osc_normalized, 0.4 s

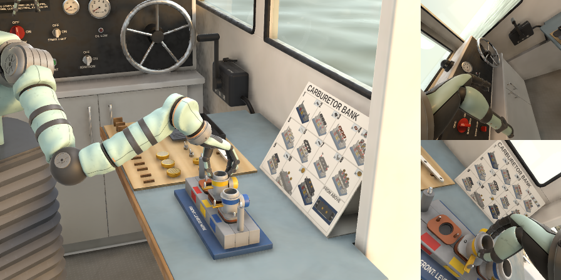R 236 -690 136, 0 -4 -100, 84 -55 2, 32, tips 12 16 104, 18 61 105, 4 62 105. L 440 369 383, 0 0 -100, -100 0 0, 81, tips 13 10 103, 18 -89 104, 3 -89 105. Base. Camera -817 -1516 786, 72 58 -39, 63 -78 0

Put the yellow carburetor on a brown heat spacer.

[-0.003, -0.001, -0.060, 0.000, 0.000, 0.000, 0.57, 0.000, 0.000, 0.000, 0.000, 0.000, 0.000, 0.000, 0.000, 0.000, 0.000, 0.000, 0.000, 0.000, 0.000, 0.000, -1.00, 0.000, 0.000, 0.000, 0.000, 0.000, 0.000, 0.000, 0.000, 0.000, 0.000, 0.000, 0.000]
